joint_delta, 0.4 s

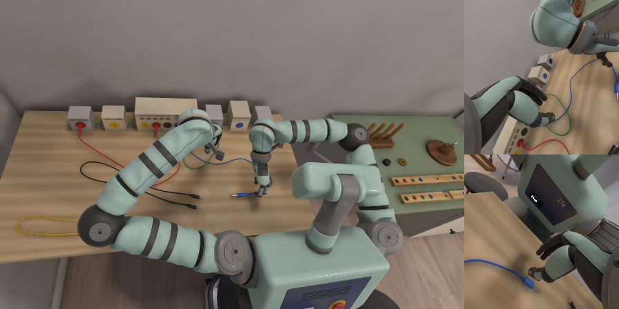R joints 135 28 -85 90 -62 102 53, 374 77 883, 0 0 -100, -100 1 0, 26, tips 13 20 104, 18 59 105, 4 59 105. L joints 125 106 -64 124 140 -88 44, 465 243 1001, 0 0 -100, -81 58 0, 26, tips 13 -20 104, 18 -59 105, 3 -59 105. Torso joints 67. Base. Camera 10 372 1653, 53 -24 -81, -15 -97 19

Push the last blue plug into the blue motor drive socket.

R500494498491499503498499t500500500i500500500m500500500 L496506497498500506488501t500501500i500500500m501500500 B504516500
